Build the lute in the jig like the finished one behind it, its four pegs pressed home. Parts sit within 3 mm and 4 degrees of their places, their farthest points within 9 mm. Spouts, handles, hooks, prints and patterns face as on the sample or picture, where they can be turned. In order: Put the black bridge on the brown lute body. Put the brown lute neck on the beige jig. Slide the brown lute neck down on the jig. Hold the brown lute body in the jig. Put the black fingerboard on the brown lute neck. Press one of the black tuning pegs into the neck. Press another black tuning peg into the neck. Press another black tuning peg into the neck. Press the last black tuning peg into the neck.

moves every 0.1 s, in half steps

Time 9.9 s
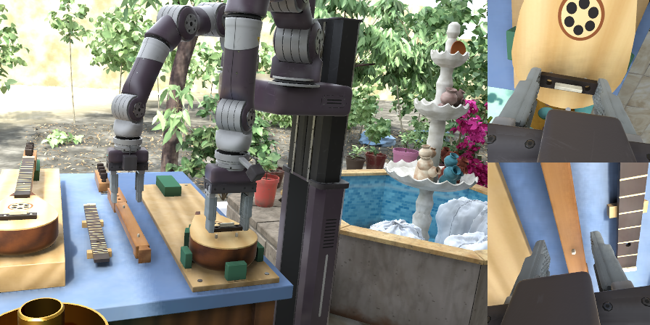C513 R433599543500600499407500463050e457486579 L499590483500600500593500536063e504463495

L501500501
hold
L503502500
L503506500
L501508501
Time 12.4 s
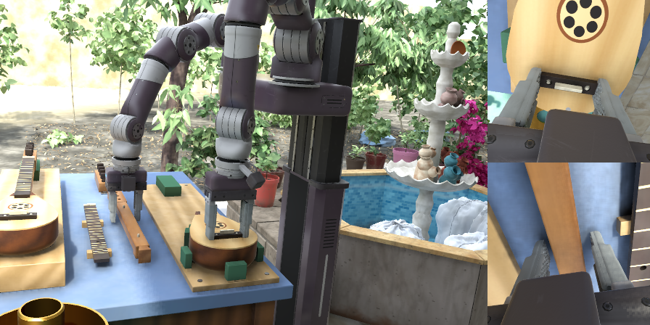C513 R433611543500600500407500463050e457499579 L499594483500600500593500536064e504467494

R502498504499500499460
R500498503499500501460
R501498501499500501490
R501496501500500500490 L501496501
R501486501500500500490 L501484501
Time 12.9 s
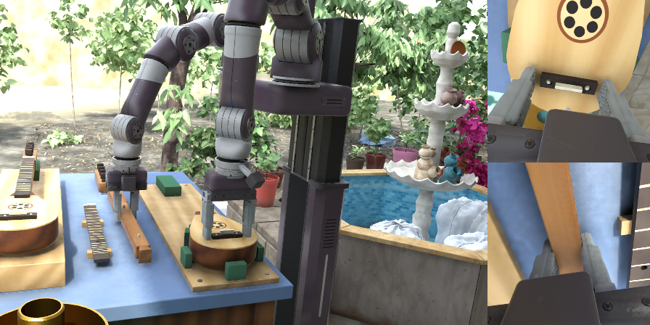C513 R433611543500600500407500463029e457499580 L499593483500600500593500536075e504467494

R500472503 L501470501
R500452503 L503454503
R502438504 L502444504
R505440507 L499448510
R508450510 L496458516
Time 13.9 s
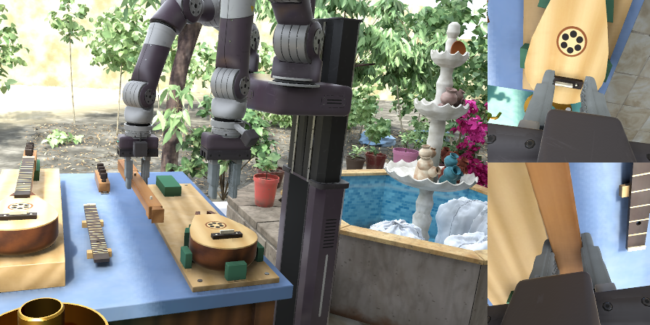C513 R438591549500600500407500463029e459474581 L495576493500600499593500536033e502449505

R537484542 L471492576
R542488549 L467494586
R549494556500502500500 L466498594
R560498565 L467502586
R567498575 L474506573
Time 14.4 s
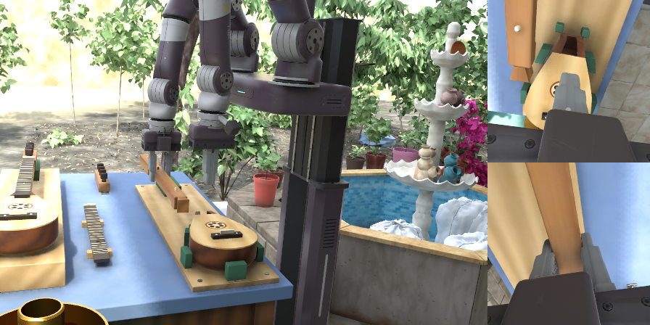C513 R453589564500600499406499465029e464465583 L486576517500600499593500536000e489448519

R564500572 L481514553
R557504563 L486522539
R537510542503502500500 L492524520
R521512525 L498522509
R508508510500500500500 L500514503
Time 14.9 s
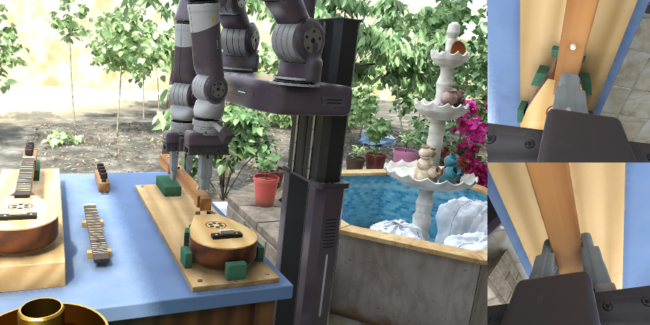C513 R463591575500600500406500465029e468464584 L483581524500600500593500536000e482453524

hold
hold
hold
R500498503 L503502500
R500500503 L504506496
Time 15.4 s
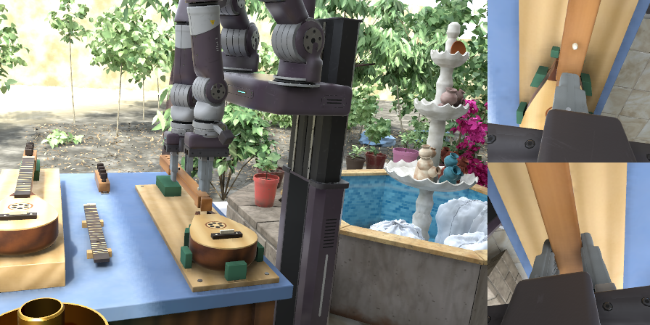C513 R463591576500600500406500465029e468464584 L483582524500600500593500536000e482454523

R500502503 L503510497
R500504503 L501514499
R500506503 L501514501
R501506501 L500512503
R501504501 L500510503
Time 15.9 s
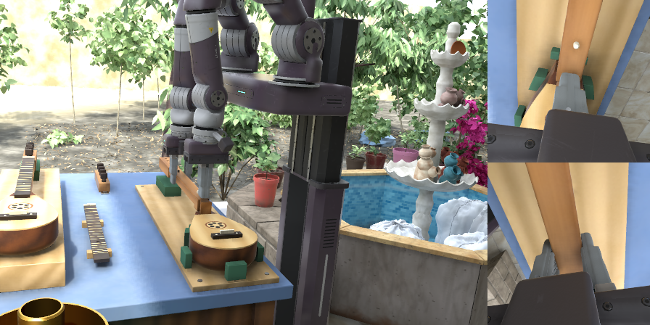C513 R463593575500600500406500465029e468466583 L483586523500600500593500536000e481458521

L502506504
R502500504 L503502503
hold
L500498503
Re505502510 Le497500500
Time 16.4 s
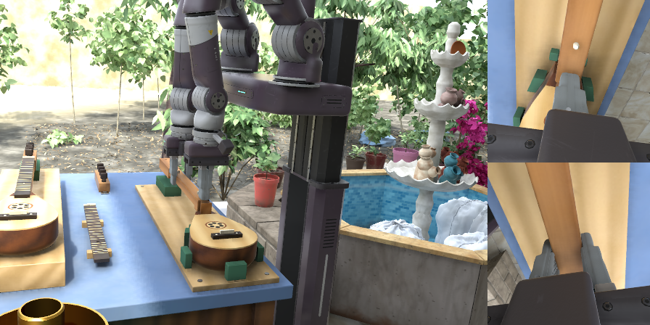C513 R463594576500600500406500465029e468467583 L483587523500600500593500536000e480459521

hold
hold
hold
L501504501
R500498500 L501510501
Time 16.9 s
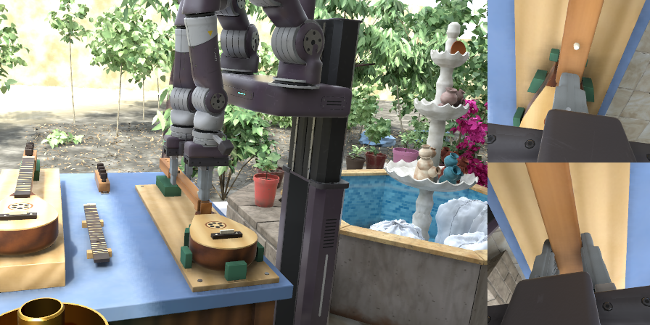C513 R463594576500600500406500465029e468467584 L483588523500600500593500536000e480460521

R500502500 L500514503
R500506500 L500518503
R500510500 L500524503
R500514500 L501528501
R501514499 L501530501
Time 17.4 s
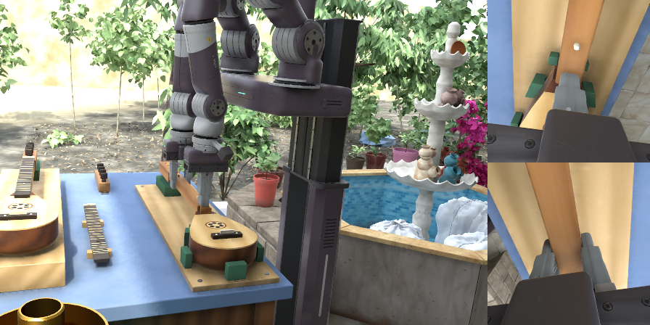C513 R463597576500600500406500465029e468470584 L483591523499600500593501536000e479464520

R501512499 L501526501
R500510500 L500524503
R500508500 L500522503
L500518503
R501500501 L500516503
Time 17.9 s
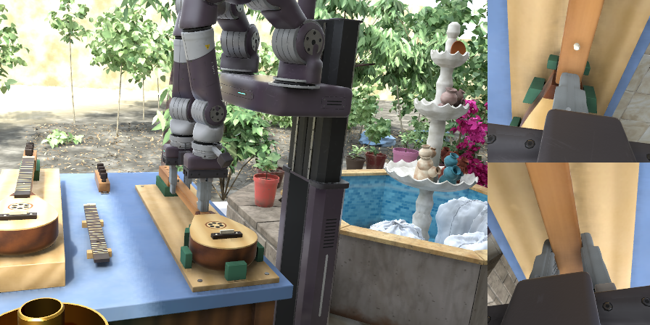C513 R463600576500600500406500465029e467473583 L483594523500600500593501536000e478467519

hold
L501516501
hold
hold
R500498500500500500512
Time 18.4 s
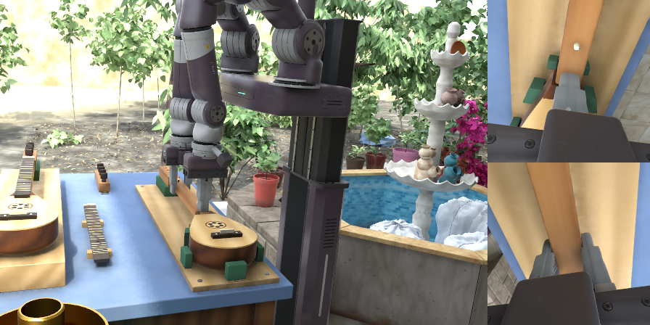C513 R463601576500600500406500465029e467473583 L483594523500600500593501536000e478467519

hold
hold
hold
R500492500 L501504501
R500478500e509482519 L501484501e497504497
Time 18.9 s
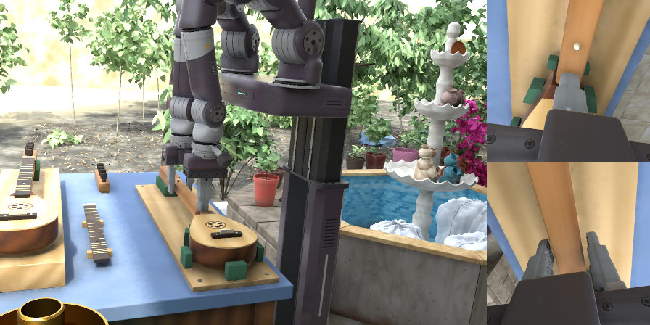C513 R463599576500600500406500465041e468473583 L483594523500600500593500536000e478467519

R499466504500502500500e506486517 L499464504e510464509
R495458509500504500500 L495452506
R482462516500510500480 L483458509499500501540
R461470522500518500500 L461472513500500500540
R447484528500526500500 L436486517500500500539
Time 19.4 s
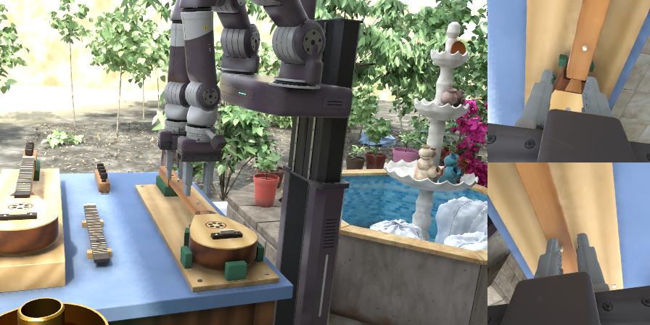C513 R457590579500600500403500475021e465464589 L477585525499600499593501536045e478458525

R440492530500534500500 L415498519
R443496529500538500500 L402504524
R450498528500538500500 L399506527
R454500526499538501500 L398506526
R456500525500538503500 L396506525
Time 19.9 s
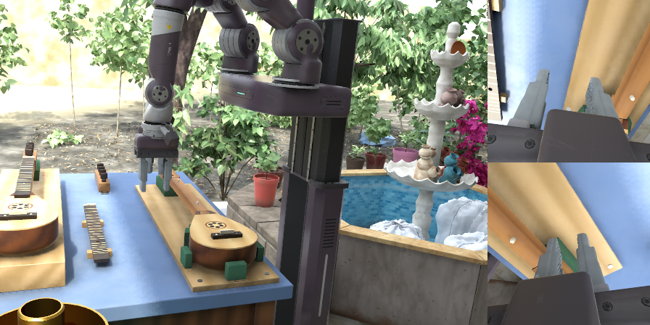C513 R444590585500600500400500506021e455464596 L453586530500600499593501536045e469460536

R457498523501538501500 L396508527
R459498522500538500500 L395508526501500501500
R460500523500538500500 L398508526
R459500522500538500500 L401510526
R460498523500538500500 L412514522
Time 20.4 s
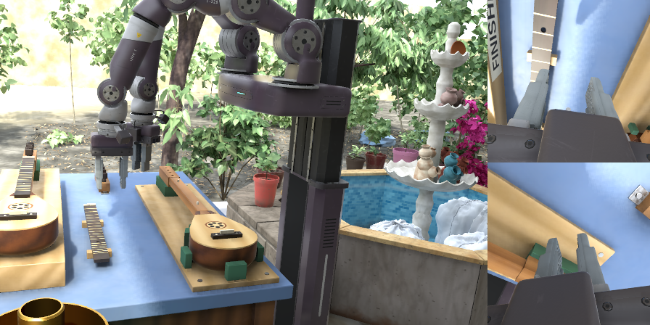C513 R433590591500600500409500541021e447465603 L425589537500600499593500536045e460471545

R461498522500538500500 L429520516
R460498520501538501500 L448526512
R460500523501538501500 L469534507
R457498523500538500500 L485536502
R457498523500538500500 L496534499
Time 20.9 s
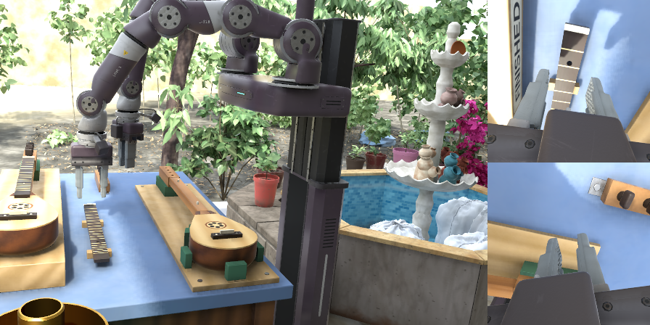C513 R420590598500600500432500573021e441466609 L412597540500600499593500536045e456485548

R453498525501538501500 L500524500
R449498526501538501500 L503510500
R445500528500536500500
R442506528500532500500
R450512525499526501500
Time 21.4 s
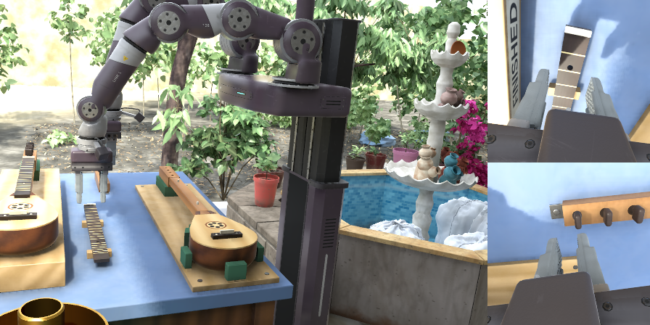C513 R405591606501600500459500591021e434469616 L412600540499600499593501536045e456488547

R470516518500516503500
R488514508501508501500
hold
hold
hold
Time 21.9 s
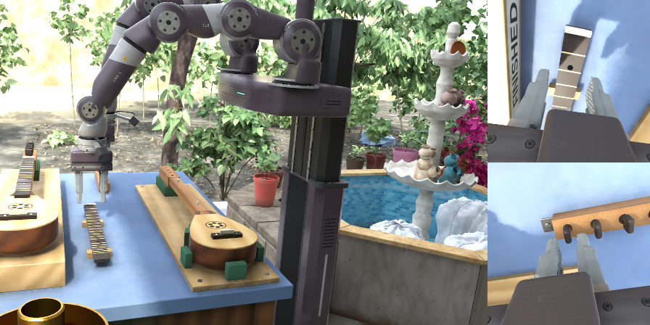C513 R402594607500600500465500594021e431473618 L412600540499600499593501536045e456487547

hold
hold
hold
R504498498 L504500498
hold
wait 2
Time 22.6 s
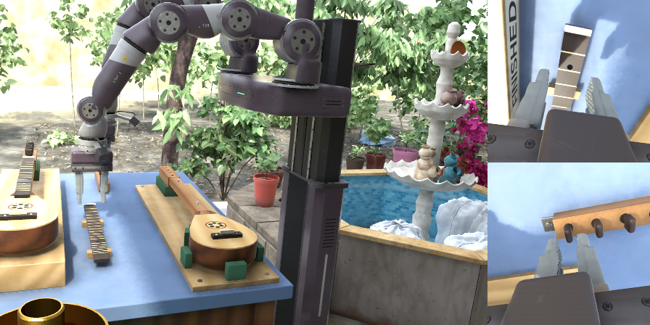C513 R403594607500600501465500594021e431473618 L412600540499600499593501536045e456488547

L503510500
L503522500
L503532500
L501534501
L501526501
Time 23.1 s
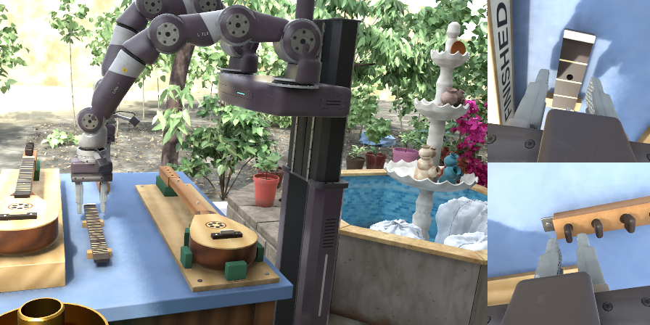C513 R403594607500600501465500594021e431473618 L413607540500600499593500536045e456494547

L503514500
L503504500
hold
hold
L503498500500500500460
L503498500500500500460
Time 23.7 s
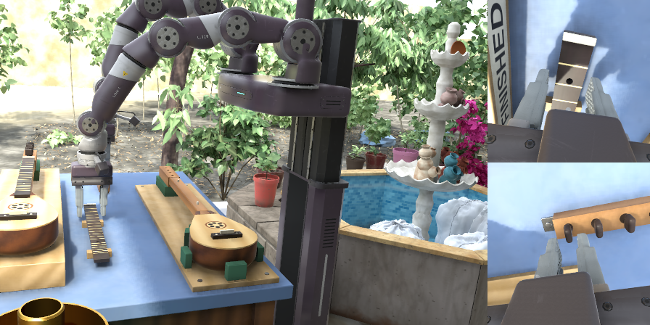C513 R403594607500600500465500594021e431473618 L413608540499600499593501536040e456496547

L501498499500500500460
hold
L501496501
L501484501
L503470500
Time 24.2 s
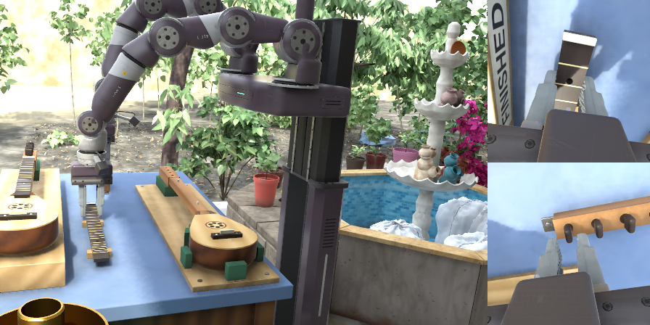C513 R403594607500600501465500594021e431473618 L412608540500600500593501536029e456495547

L504456501
R503498500 L506446503
L510446507
L519456512
L529466521
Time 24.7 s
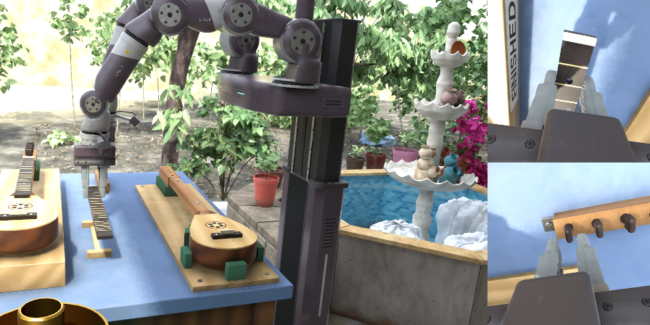C513 R403594607500600501465500594021e431473618 L414595541499600500593501536029e457482548

L538470529
L551474539
L562478545
L569486552
L575490557
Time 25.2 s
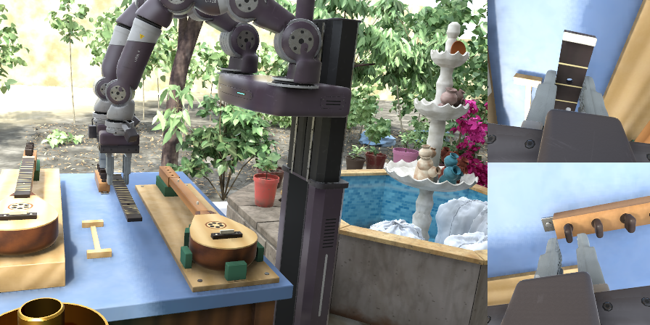C513 R403594607500600501465500594021e431473618 L428590552499600499593501536029e460469555

L584494563
L589494565
L592496568
L589496568
L584498563
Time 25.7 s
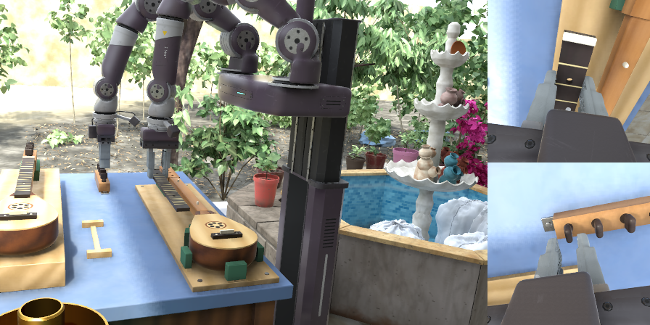C513 R403594607500600501465500594021e431473618 L451588570499600500593501536029e466462568

L570500553
L550508537
L529514518
L513510506
L504504501500502500500
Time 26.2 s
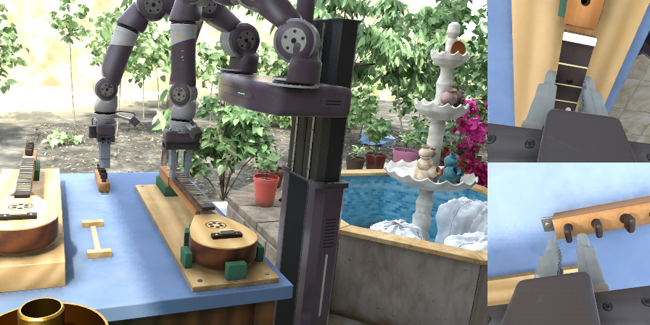C513 R403594607500600500465500594021e431473618 L462590578499600500593501536029e468463577

Le539506490
Le539506490
hold
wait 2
L503500500
L503502500
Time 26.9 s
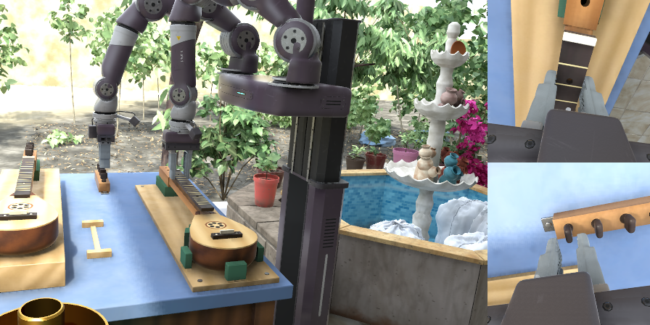C513 R403594607500600500465500594021e431473618 L462591578499600500594500535029e468463577

L503506500
L503506500
L503506500
L503506500
L503508500
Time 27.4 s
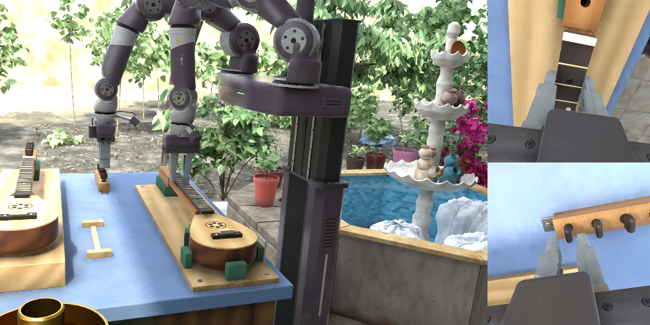C513 R403594607500600500465500594021e431473618 L462593579500600500594500535029e467465578

L501508499
hold
hold
hold
R501510499
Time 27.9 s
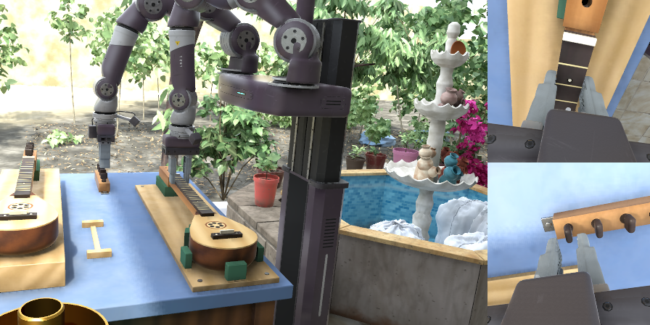C513 R403594607500600500465500594021e431473618 L462594578500600500594500535029e467467577

R501524499499498501500
R501534499
R503538500500496500500
R503528500
R501512499
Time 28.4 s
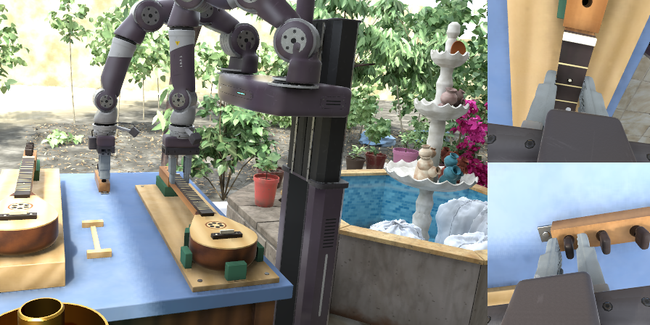C513 R403603607500600500462500593021e430481617 L462594578500600500593500536029e467467577

R501502499
hold
R503498500499500501479 L503498500500500500512
hold
hold
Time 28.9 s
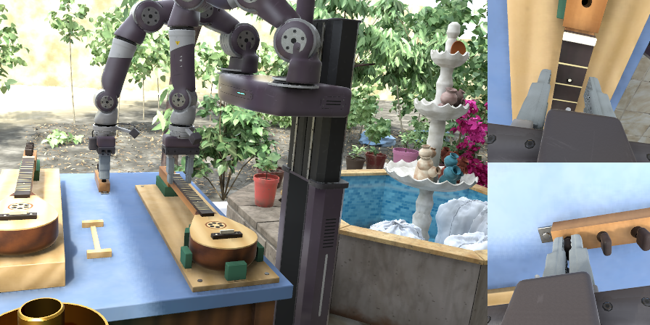C513 R403603607500600500463500593008e430481617 L462594578500600500593500536041e467467578

hold
hold
R501486501 L503488500
R501472501 L501476499
R503456500 L503462497
R504444498 L505452494500500500529
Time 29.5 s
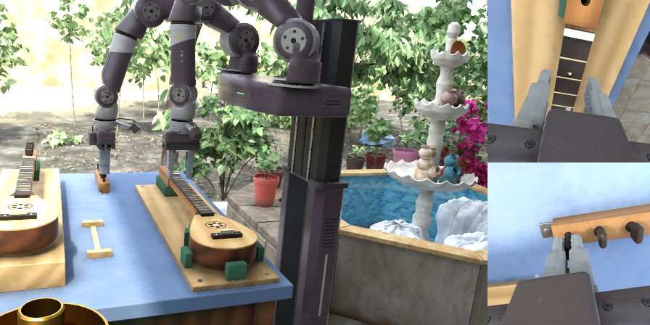C513 R402598607499600499462500593008e431476618 L462589578500600500593500535041e468462577

R513448498 L508448485
R520458496 L509448476
R531464496 L511446464
R544468494 L515442454
R556474492501502499500 L519434444
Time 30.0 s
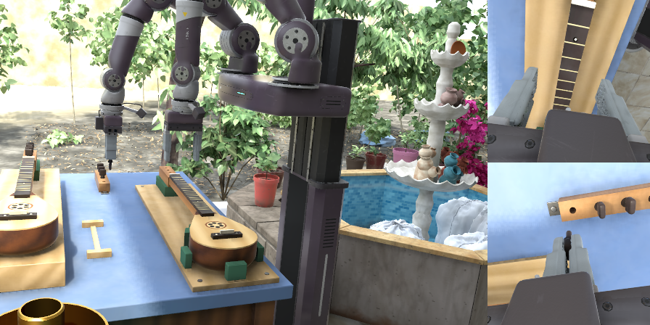C513 R409586606499600500462500593008e436465617 L464575571499600500594501535070e475448569

R566478490 L521430438
R577482489 L520434440
R586486489500502500500 L519442447
R596488487 L514458461
R604488487 L509472476
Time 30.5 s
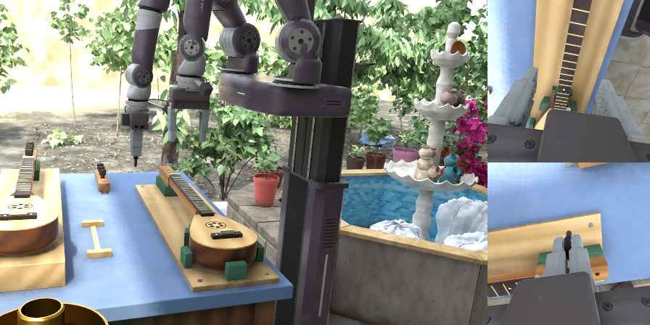C513 R430582602499600500464499593008e446457612 L469559556499600500594501535070e486433557

R604488487500502497500 L504486487
R599492487
R585498490
R563504493 L501500501e490498502
R537512495
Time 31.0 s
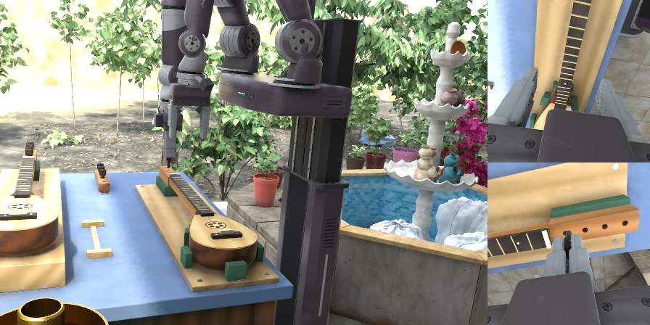C513 R453581599500600500465500594008e458453603 L469557554500600500594500535070e487432556

R518516498
R506512500
hold
hold
hold
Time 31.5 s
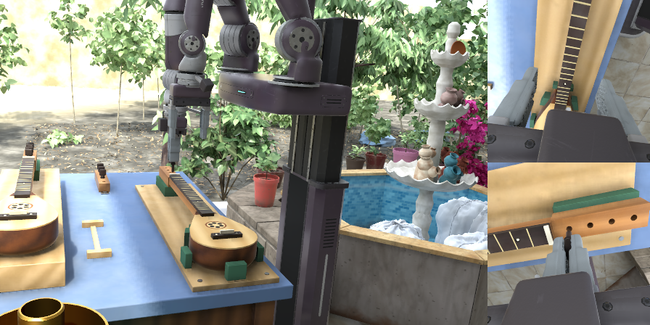C513 R455583599500600500465500594008e459456602 L469557554500600500593500535070e486432556

R501500501
R500506500
R499508501
R500508503
R501508501
